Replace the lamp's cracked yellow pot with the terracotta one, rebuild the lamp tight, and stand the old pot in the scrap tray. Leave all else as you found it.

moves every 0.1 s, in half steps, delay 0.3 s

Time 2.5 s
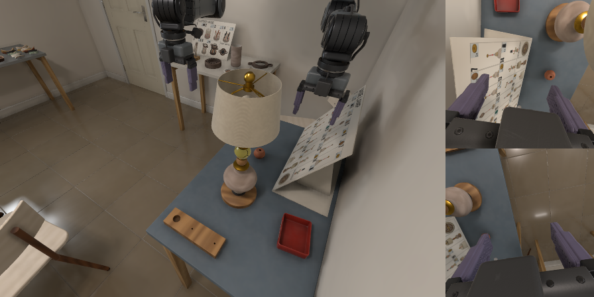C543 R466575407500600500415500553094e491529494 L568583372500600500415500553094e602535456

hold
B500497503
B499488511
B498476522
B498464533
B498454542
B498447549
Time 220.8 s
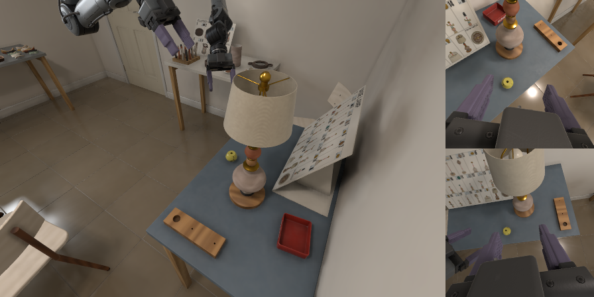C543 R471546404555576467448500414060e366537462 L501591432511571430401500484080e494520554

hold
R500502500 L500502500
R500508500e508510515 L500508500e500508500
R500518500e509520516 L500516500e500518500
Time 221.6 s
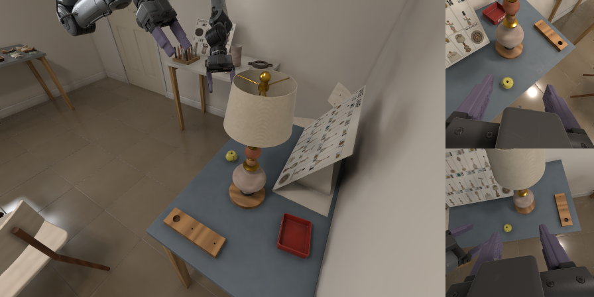C543 R470549405555577467448500415060e367540465 L501594432511571431401500484080e494524554

R500552500e492542493 L500550500e497544497
R500548500e495540496 L498546499e496542499
R500542500e498540499 L500542500e498540499
R500542500e500540500 L500540500e500540500
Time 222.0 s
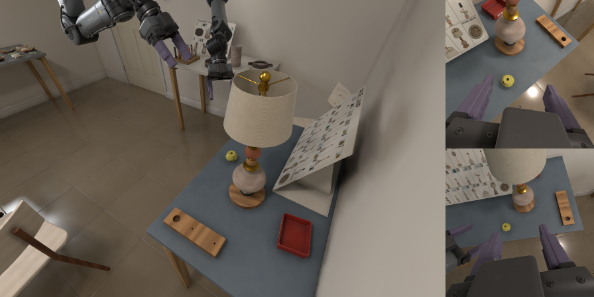C543 R470559405555577467448500415060e365549464 L501604432511571430401500484080e494533554

R500538500e502540501 L500538500e502540501
R500538500e502540501 L500540500e500540500
R500538500e502540501 L502538501e500540500
R500540500e500540500 L500540500e500540500
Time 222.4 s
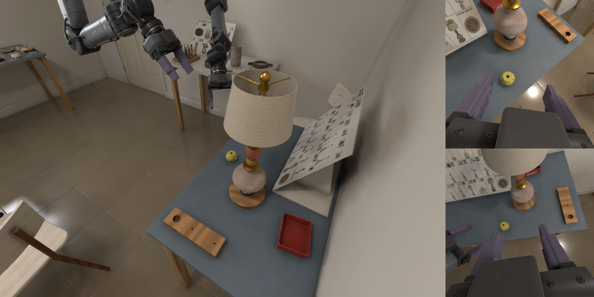C543 R470568405555577467448500415060e365558464 L501613432511571430401500484080e493542554

R500540500e502540501 L500540500e500540500
R500542500e500540500 L500540500e500540500
R500540500e500540500 L500538500e500540500
R500540500e500540500 L500540500e500540500
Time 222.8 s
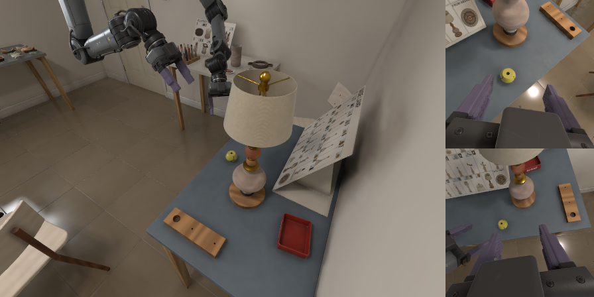C543 R470577405555577467448500415060e365567464 L501622432511571430401500484080e493551554

R499538502e502540501 L500540500e500540500
R499540502e500540500 L500540500e500540500
R500540500e500540500 L500540500e500540500
R500540500e501540498 L500540500e500540500
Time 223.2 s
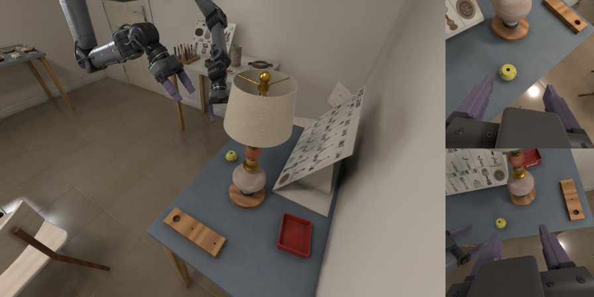C543 R470586405555577467448500415060e365576464 L501631432511571430401500484080e493560554

R500538500e502540501 L500538500e500540500
R500540500e500540500 L500540500e500540500
R500540500e500540500 L500540500e500540500
R500540500e501540498 L498540499e500540500
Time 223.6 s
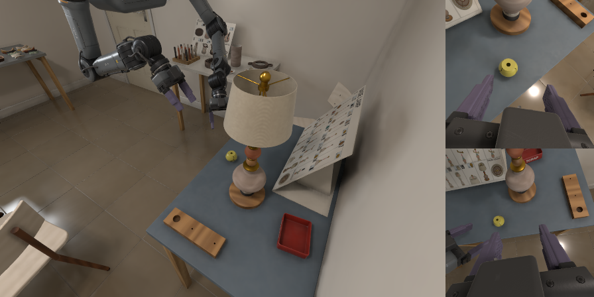C543 R470595405555577467448500415060e365585464 L501640432511571430401500484080e493569554

R500538500e502540501 L500538500e500540500
R500538500e504540501 L500538500e502540501
R500534500e507542504 L500534500e504540501
R500526500e511540506 L500526500e503536503
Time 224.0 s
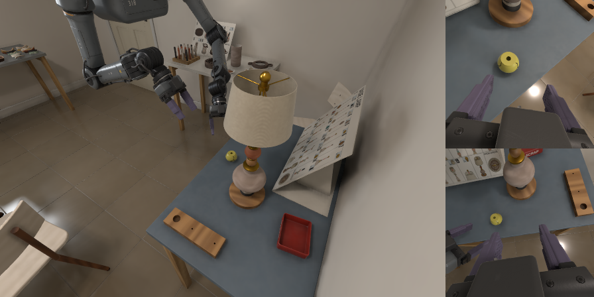C543 R470604405555577467448500415060e365594464 L501649432511571430401500484080e493578554

R500516500e508526503 L502516501e501524503
R500508500e503510499 L502508501e500510500
Re498500499
Re500498500
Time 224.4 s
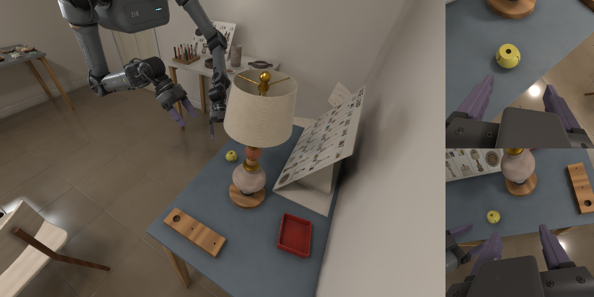C543 R470611405555577467448500415060e367602465 L501656432511571430401500484080e494586555

Re500500500
Re501500498 L500502500
Re501500498
Re500498500
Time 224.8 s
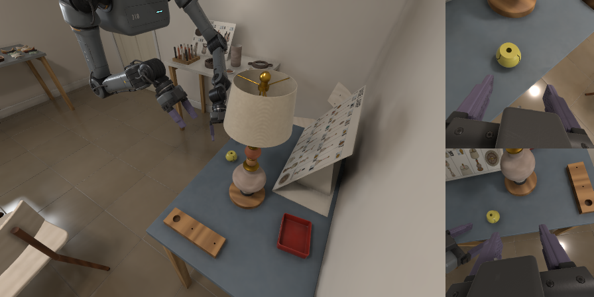C543 R470611405555577467448500415060e367602465 L501656432511571430401500484080e494586555

R500500500
L511502485498486499500
L525504462497468497500
L531514445499464497500
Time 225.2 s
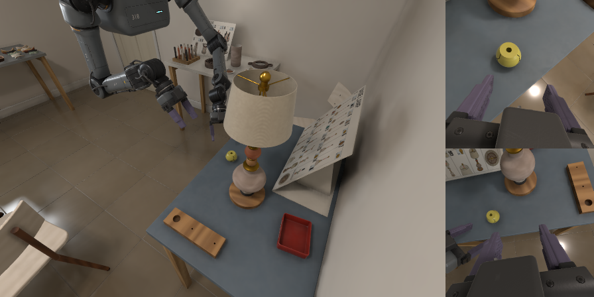C543 R470611405555577467448500415060e366602465 L501656432511571430401500484080e494586554

L532526441501470503500
L530534449501482503500
L522538459500492500500
L515538467
